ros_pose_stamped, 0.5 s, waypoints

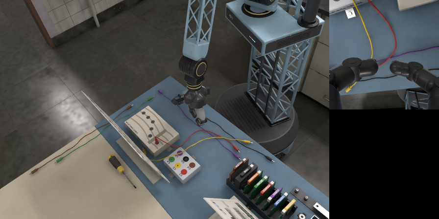R 547 343 120, 7 15 -99, 2 -99 -15, 17, tips 0 -21 158, 30 125 157, 0 19 160, -30 124 158. Base. Camera 817 1086 1157, -12 -63 -77, -93 34 -13
pose: {position: {x: 0.5466, y: 0.3427, z: 0.1199}, orientation: {x: -0.997, y: -0.006, z: -0.035, w: 0.073}}
gripper: {position: 0.0168}
thumb: {thumb_x: 0.0000, thumb_y: -0.0213, thumb_z: 0.1579}
index: {index_x: 0.0303, index_y: 0.1249, index_z: 0.1568}
middle: {middle_x: 0.0000, middle_y: 0.0188, middle_z: 0.1602}
ring: {ring_x: -0.0303, ring_y: 0.1237, ring_z: 0.1579}
base: {forward: 0.0000, left: 0.0000, turn_left: 0.000}

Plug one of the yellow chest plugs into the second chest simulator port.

pose: {position: {x: 0.4281, y: 0.4274, z: 0.0953}, orientation: {x: -0.963, y: 0.185, z: 0.192, w: 0.048}}
gripper: {position: 0.0171}
thumb: {thumb_x: 0.0000, thumb_y: -0.0211, thumb_z: 0.1584}
index: {index_x: 0.0303, index_y: 0.1248, index_z: 0.1569}
middle: {middle_x: 0.0000, middle_y: 0.0182, middle_z: 0.1604}
ring: {ring_x: -0.0303, ring_y: 0.1252, ring_z: 0.1572}
